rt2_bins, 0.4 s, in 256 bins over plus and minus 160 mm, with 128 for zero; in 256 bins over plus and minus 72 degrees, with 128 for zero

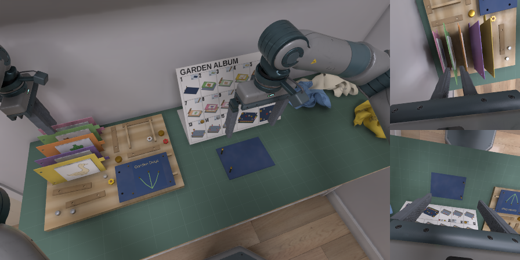R 514 -95 1036, 0 0 -100, 0 100 0, 128. L 753 489 970, -1 -1 -100, -100 6 1, 26. Base. Camera 232 176 1522, 54 -19 -82, -32 -95 1

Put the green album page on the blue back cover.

0 128 128 128 128 128 128 0 129 128 128 128 128 129 203 128 128 128
